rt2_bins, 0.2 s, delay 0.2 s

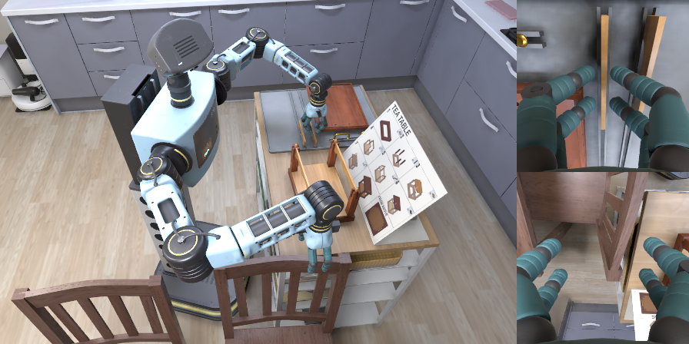R 496 -280 221, 0 0 -100, -40 92 0, 79, tips 19 -48 131, 19 47 131, -19 48 131, -19 -48 132. L 417 392 49, -1 0 -100, -94 -34 1, 14, tips 19 15 131, 19 -15 131, -19 -15 131, -19 15 131. Base. Camera 475 -772 1076, -16 64 -75, 97 24 0

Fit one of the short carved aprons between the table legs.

0 128 128 128 128 128 128 73 128 128 128 128 128 128 128 128 128 128 128 128 128 128 127 128 128 128 255 128 126 128 128 130 128 128 130 128 128 126 128 128 128 128
